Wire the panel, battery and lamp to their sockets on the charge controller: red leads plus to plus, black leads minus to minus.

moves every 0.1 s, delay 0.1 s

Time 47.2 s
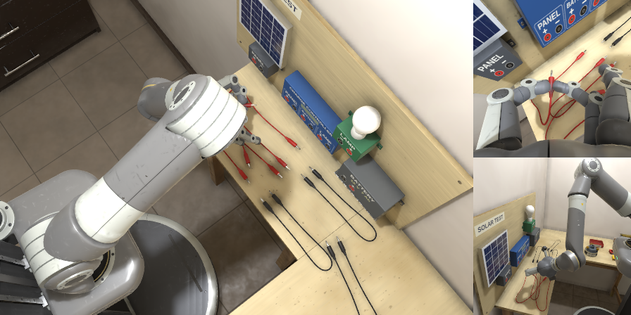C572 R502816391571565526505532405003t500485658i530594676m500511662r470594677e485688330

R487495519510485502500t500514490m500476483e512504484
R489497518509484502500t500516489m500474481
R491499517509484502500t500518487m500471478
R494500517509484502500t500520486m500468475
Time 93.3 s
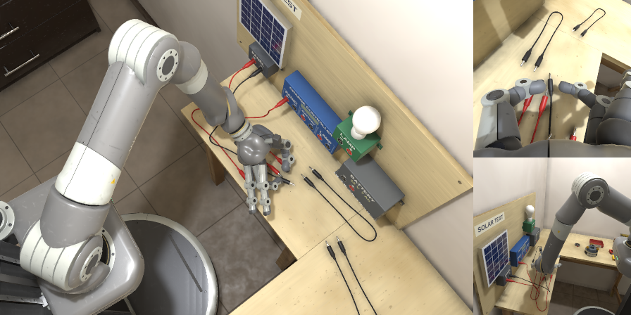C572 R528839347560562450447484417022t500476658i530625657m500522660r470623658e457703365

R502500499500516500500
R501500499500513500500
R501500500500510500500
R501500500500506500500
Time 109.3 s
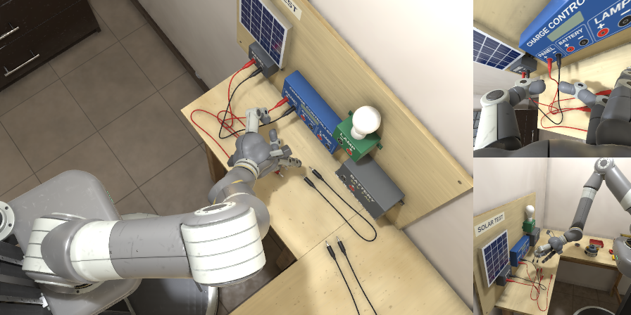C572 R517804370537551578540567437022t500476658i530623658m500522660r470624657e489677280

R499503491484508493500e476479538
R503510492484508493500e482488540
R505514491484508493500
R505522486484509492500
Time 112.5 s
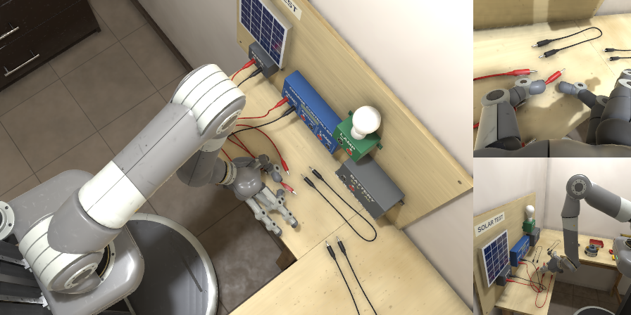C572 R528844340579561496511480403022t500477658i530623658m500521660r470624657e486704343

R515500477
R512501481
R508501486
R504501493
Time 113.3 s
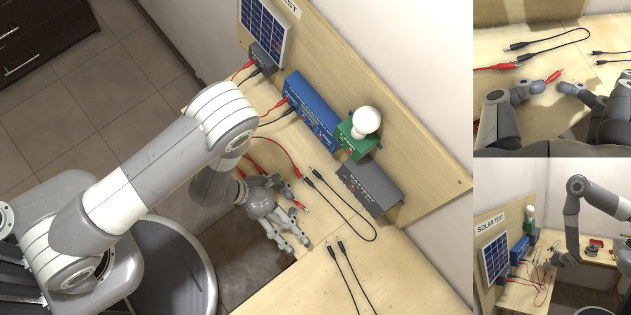C572 R534844329579561496511480403022t500476658i530623658m500521660r470624657e491704335

R500501500
R500500500
R501493500500501500500
R502487501500504500500
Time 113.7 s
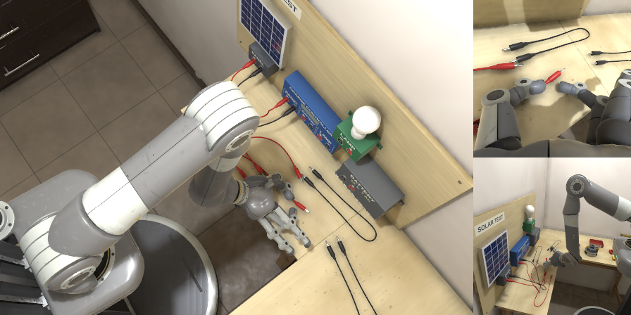C572 R535844328579561496511480403022t500477658i530623658m500521660r470624657e491704335

R503487502501509500500
R504491502502513500500
R505496503502514501500e495494501
R506498502502513501500
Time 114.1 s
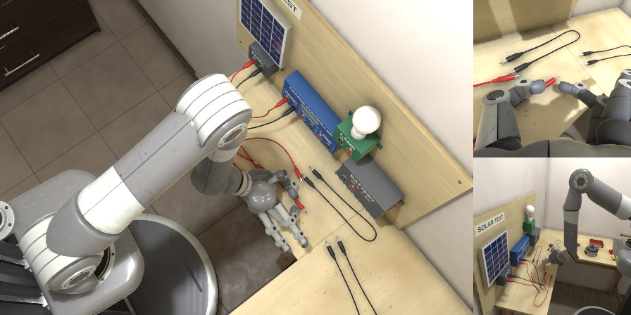C572 R536839329578561486496482402022t500477658i530623658m500521660r470624657e488698336

R506500501501511500500
R505501501501508500500
R502501501
R501500500500501500500
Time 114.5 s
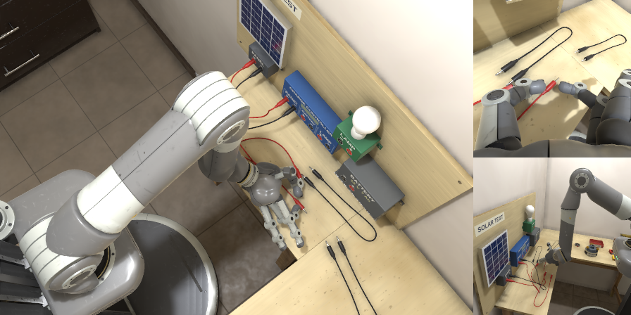C572 R538839329575562476482484403022t500477658i530623658m500521660r470624657e487698337

hold
hold
R500500500500501500500
R500502501500505500500
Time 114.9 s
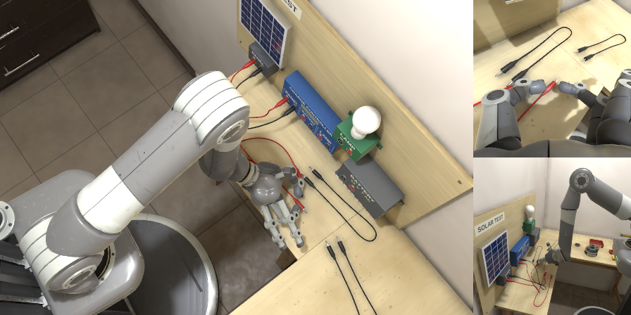C572 R538839329574562475481484403022t500477658i530623658m500521660r470624657e487698337

R501504502500508500500
R501505503500509500500
R501505501
R501505499500502500500
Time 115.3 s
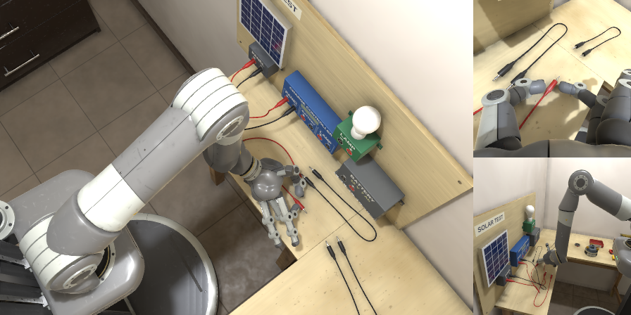C572 R539841330571562467471484406022t500477658i530623658m500521660r470624657e486700339

R502505498
R501506499
R501506499
R501505499
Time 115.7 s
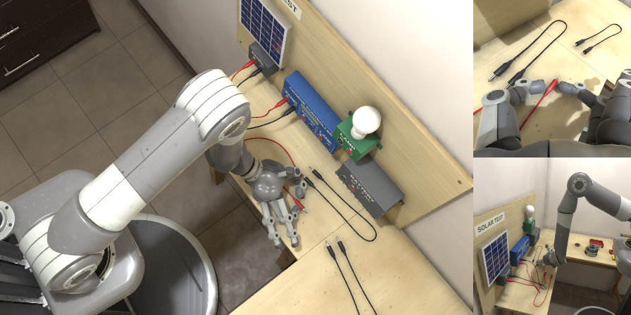C572 R539844329571562467470484406022t500477658i530623658m500521660r470624657e487702340

R501504499
R501503499
R501502499
Rt500500499
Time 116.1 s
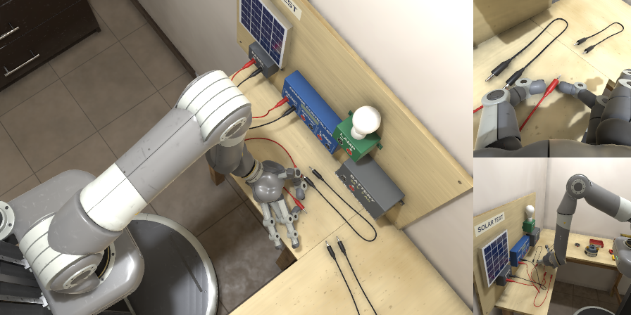C572 R540845329571562467470484406021t500477658i530623658m500521660r470624657e487704340

hold
hold
hold
hold
R500503499500506500500t500504500m500495500r500501500
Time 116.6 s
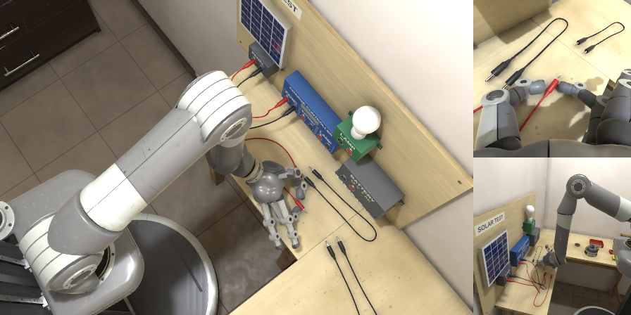C572 R540845329571562467470484406021t500477657i530623658m500521660r470624657e487704340

R500504498500511500500
R500504499499513501500t500504501m500495500
R500503498499514501500t500503501m500495500r500499501
R500503497499514500500t500503501m500495500
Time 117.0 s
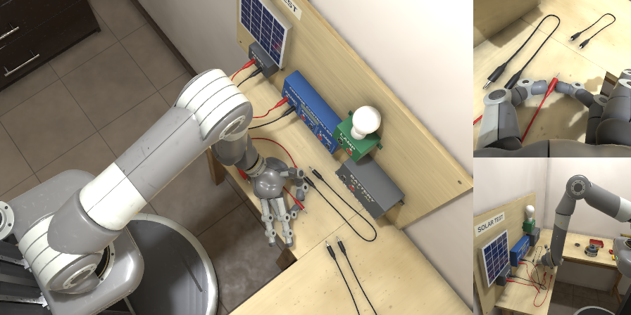C572 R539845329565563457456485411012t500481657i530623658m500516660r470625656e487705341

R500503498498513500500t500503500m500495500e504509501
R500503499498508501500t500504500m500501500
Rt500504500m500501500
Rt500505497i500499500m500488493r500498502
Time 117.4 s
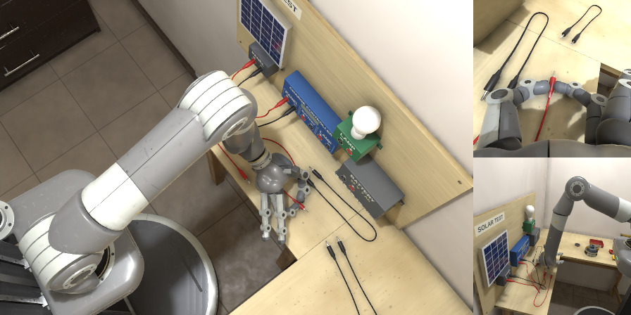C572 R539845328558563448444485419006t500484657i530623658m500514660r470625657e488706341

Rt500512492i500496503m500476485r500494505
R500499497t500517488i500493506m500469477r500491508
R500496498t500518488i500494505r500492506
R500492499i500494504m500470478r500492506
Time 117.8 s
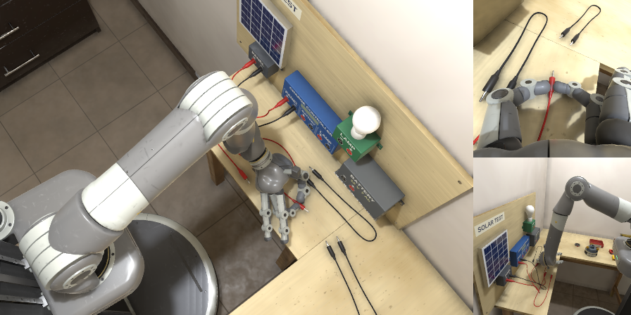C572 R539845328558563448444484419004t500485657i530615665m500512660r470618663e488706341

R499489500t500515490i500493505m500474482r500492506
R500489500t500512493i500492505m500479487r500492505
R501491500t500509495i500493504m500484491r500492505
R500495500i500497502m500484490r500492505
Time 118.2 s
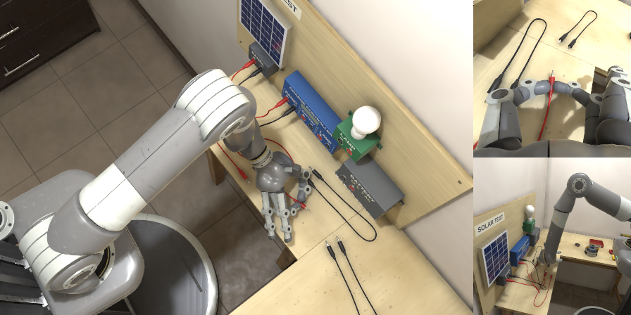C572 R539841328558562448444484419004t500484658i530606671m500511661r470608670e487703340

R500498500i500497502r500492504
hold
Ri500500499
Rr500496502
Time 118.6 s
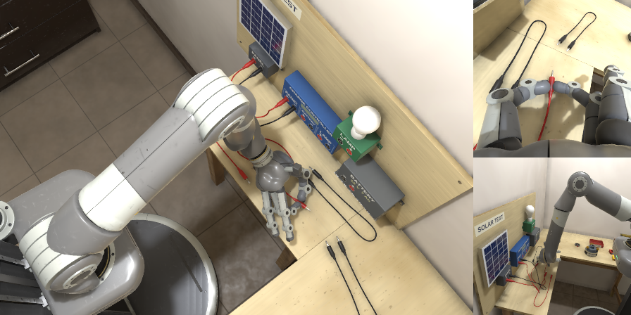C572 R539840328558562447444484419004t500484658i530603674m500511661r470599675e486702340

Ri500500499r500496502
R501498498i500495502
R505492491501499500500i500493503
R510484483503498500500i500493503
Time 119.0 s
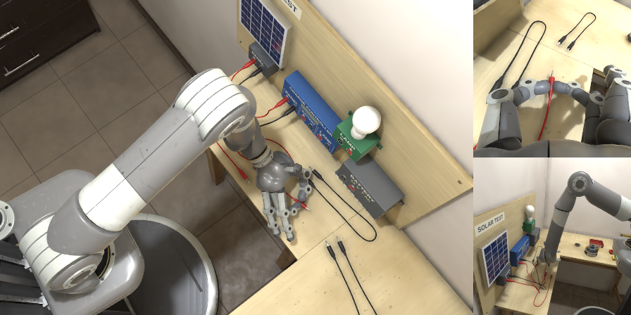C572 R540839327558562448444484419004t500484658i530600674m500511661r470595676e486701340

R515473477505496503500
R517466477506494506500
R515469483508493509500t500510494m500483489
R511478491509492512500t500512492m500479486
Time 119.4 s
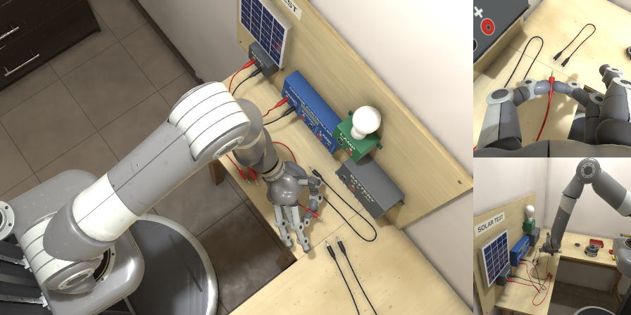C572 R546827318558570457451487414004t500484658i530595676m500511661r470595676e486688327

R510485497509491513500t500514491m500476483e497473453
R509489499510491513500t500516490m500474481
R507491500511491512500t500518488m500471478
R506493501512490510500t500520486m500469475
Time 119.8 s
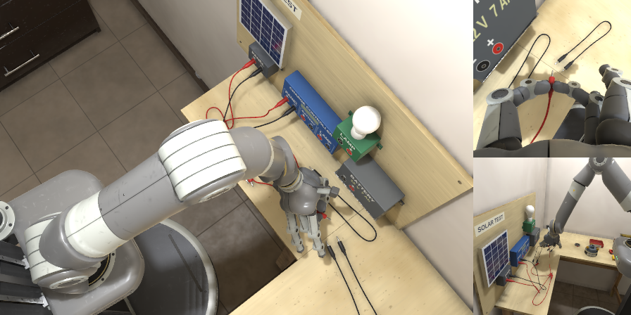C572 R550821317547584475465493407003t500484658i530595676m500511661r470595677e484675307

R505494501513490509500
R504495500513490507500t500521486m500467474
R504495500514489505500
R502495501515489504500
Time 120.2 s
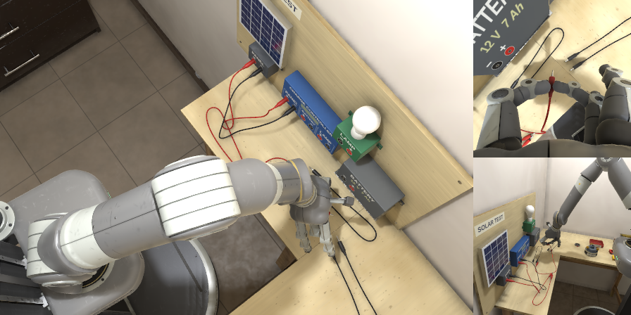C572 R551819318539592499480507402003t500485658i530595676m500512661r470595677e483670293

R502495500516490502500
R501497499516490500500e501502469
R499498499516490499500
R499498500516490498500e503506475
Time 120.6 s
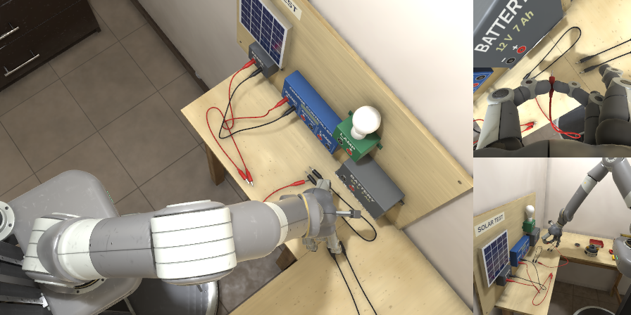C572 R552817318536590525495529404003t500485658i530595676m500512661r470595677e482670278

R500498499516491497500
R500499499516491496500
R500500499516491495500
R500500499515492494500
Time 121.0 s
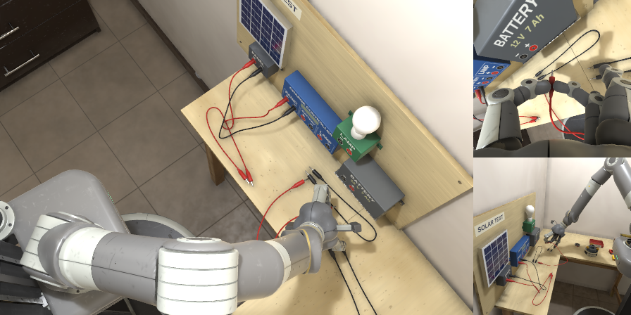C572 R552815319536579550511550414003t500485658i530595676m500512661r470595677e483673267

R501500499515493493500
R502501500516493492500
R504502500516493492500
R506502502515493493500
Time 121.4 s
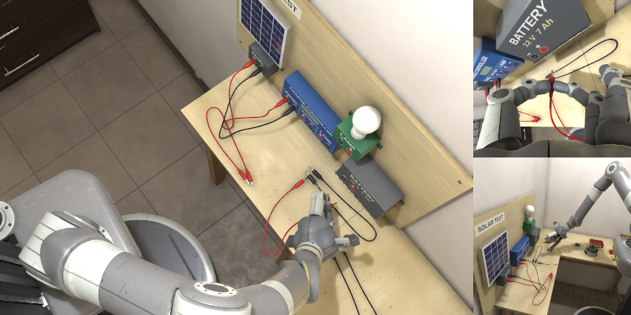C572 R553815319537561570526566429003t500485658i530595676m500512662r470595677e486683252

R510502506514493493500
R513502509512494494500
R513502510509495496500
R512502510506496498500t500519487i500499501m500468474r500499500
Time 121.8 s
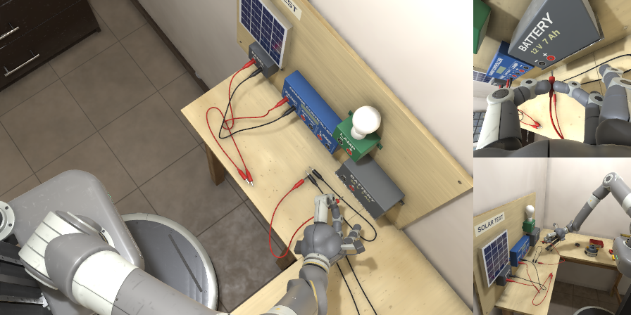C572 R558815322534542584540574446003t500485658i530595676m500512662r470595677e491697241

R508501507t500516490i500496502m500472479r500497501
R503500503501500500500t500513492i500492503m500476483r500494502
Rt500509495i500495502m500481488
R500500500i500499500r500499500
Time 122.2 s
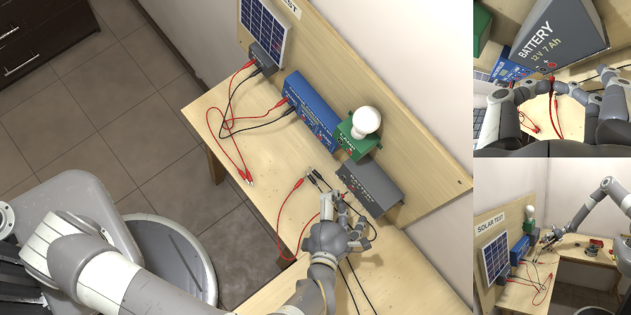C572 R560815324533538586542576450003t500485658i530590678m500511662r470591678e494703242

R500500500500500500500t500510494i500503499r500503499
Ri500504498
R500500500
R501499502i500503499r500502499
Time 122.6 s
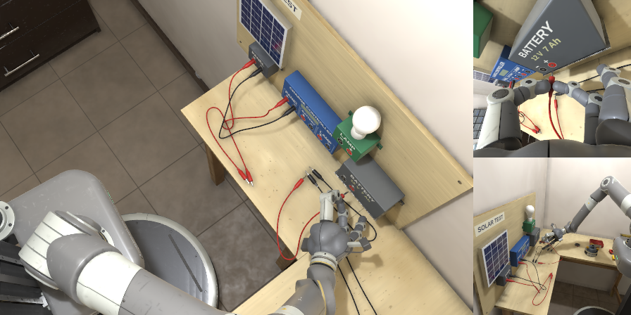C572 R560815324533538586542576450003t500485658i530592677m500511662r470592677e494703241

R503499504500500501500
R504499504
R505500503
R504500503
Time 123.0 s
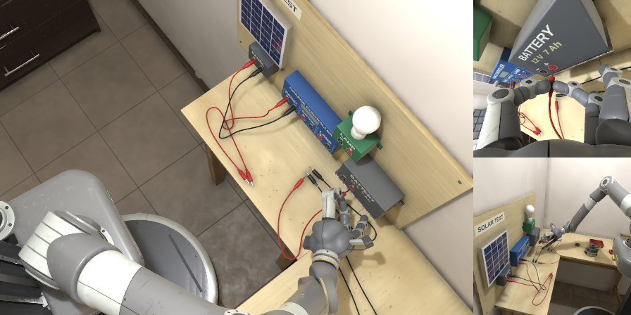C572 R562815326532539586541576450003t500485658i530594676m500511662r470594677e494703243

R503500503
R502499503
R502500502
hold
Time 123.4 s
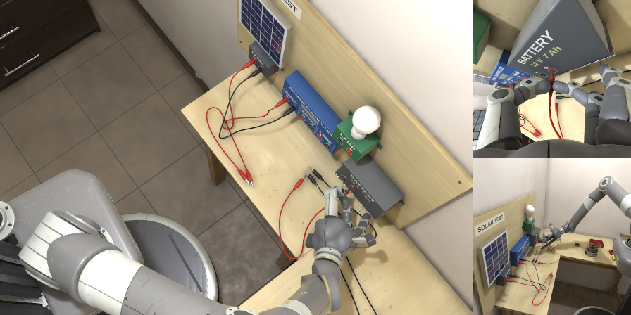C572 R563815327532539586541576450003t500485658i530594676m500511661r470594677e495703244

R500500500
hold
hold
R503500502
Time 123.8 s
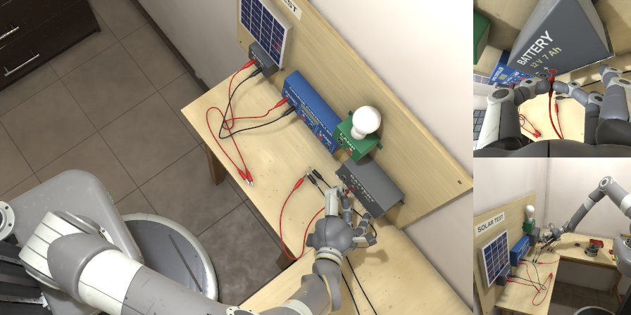C572 R563815327532539586541576450003t500485658i530594676m500511661r470594677e495703244

R506500504
R508500506m500480486r500501500
R508500506t500513492m500477483
R507499505t500515490m500475481
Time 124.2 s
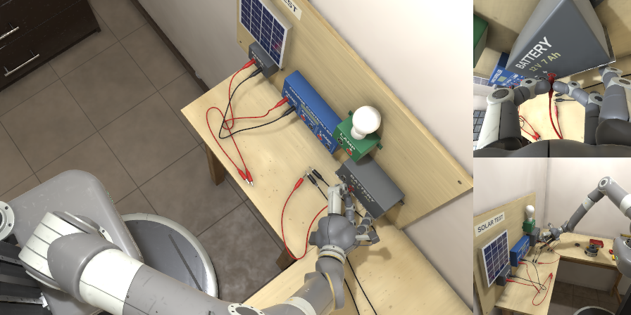C572 R565815328532539586541576450003t500484659i530594676m500511661r470595676e496704245

R505499505t500518488m500473479
R505500505t500520486m500470478
R505500505t500522484m500468476
hold
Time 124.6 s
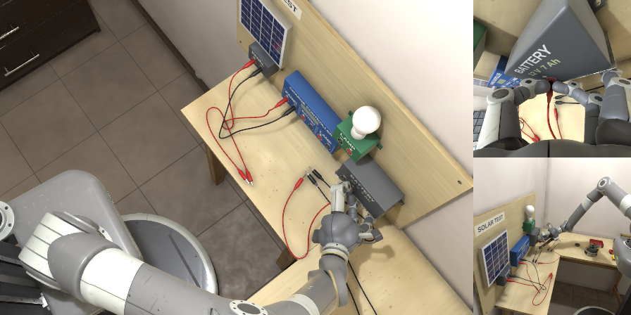C572 R567815329532539586541576450003t500484659i530594676m500510659r470595676e497705246

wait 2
R501501501t500512493m500482490
R500501499t500500499m500499500
R497502498t500498500m500501500
R495501496499501501500t500497500m500503500
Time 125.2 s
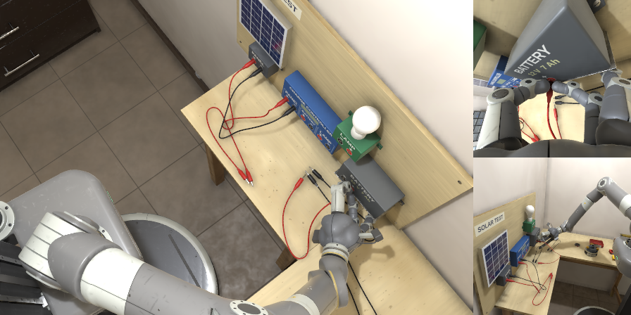C572 R567815329532539586541576451003t500484660i530594676m500510660r470595676e497705246

R491501494499502501500t500496500m500505500
R490501494499502501500t500495499i500509496m500506500r500508496
R491502496499501501500t500497499i500519490m500505500r500517491
R493503499t500500499i500519489r500522486
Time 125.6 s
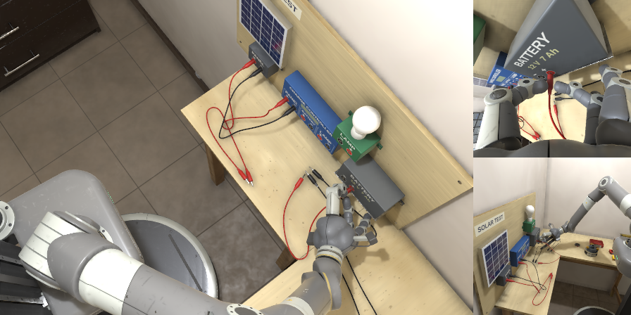C572 R564816327534540585539576449011t500480659i530596676m500514660r470597676e496703245

R495503501i500515490r500519487
R498502502i500511491r500512490
R499502502i500509492r500507494
Ri500507494r500503497
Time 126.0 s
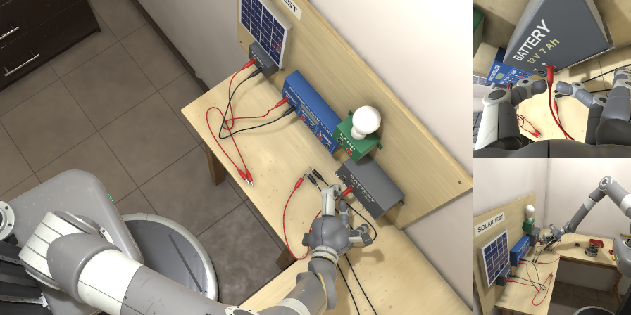C572 R562817327534541585539576448015t500479658i530618663m500517660r470621660e495703244

Rr500503497
hold
Rt500505499m500496500r500505496
Rm500495500
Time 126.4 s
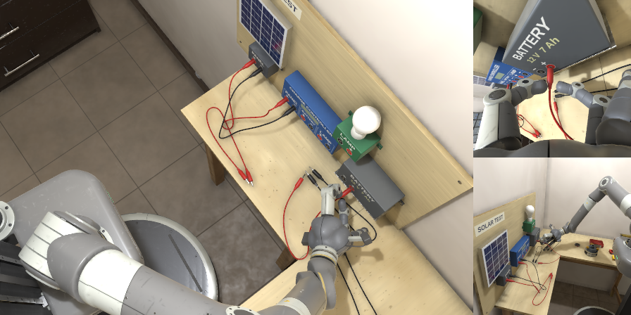C572 R562817327534541585539576448014t500480658i530625657m500517660r470619662e495703244

Rt500505500m500495500
Rt500499500m500495500
Rm500495500
Rm500495500
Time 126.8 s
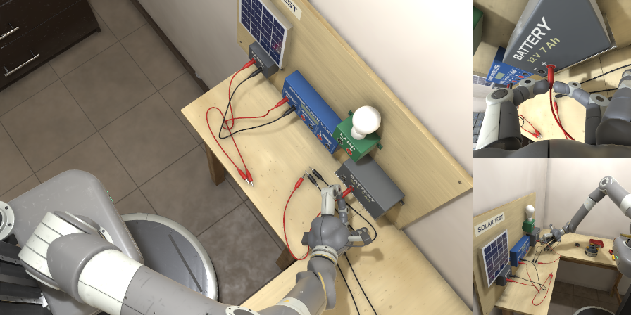C572 R561817327534541585539576448005t500483658i530625657m500512660r470623659e495703244

Rt500503499i500499501m500497498
Rt500511494i500495504m500487491r500499501
Rt500517491i500493506m500479485r500494505
Rt500517490i500493506m500477484r500491507
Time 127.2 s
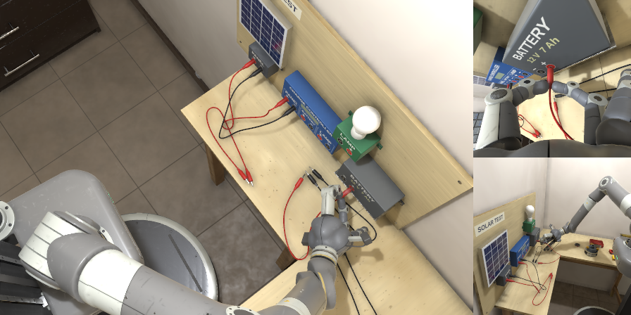C572 R562817327534541585539576448004t500482658i530622659m500509660r470622659e495703244

Ri500492506r500491507
Rt500519488i500492506m500473480r500492506
Rt500521486i500492506m500471477r500492505
Rt500523485i500492505m500468475r500493504
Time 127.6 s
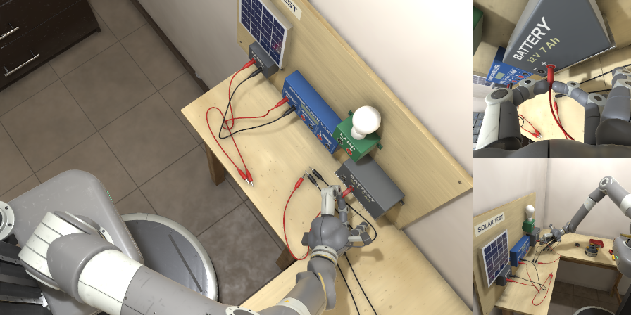C572 R561817327534541585539576448003t500483658i530613667m500510661r470611668e495703244

Ri500492505m500468474r500494503
R502500501r500493504
R503500502i500494503m500467474r500492504
R505500504
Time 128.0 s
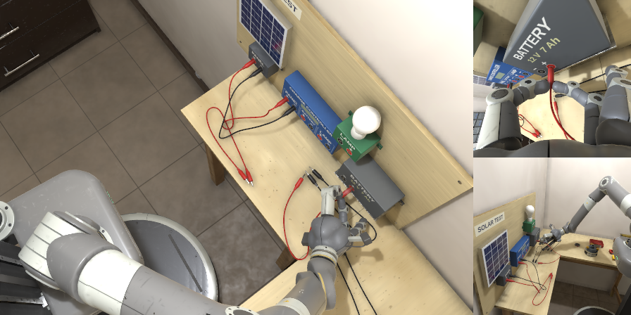C572 R561817327534541585539576448003t500484659i530604672m500510661r470602673e495703244

R507500505i500496502r500495502
R508500506i500496502r500496502
R509501507
R508501506
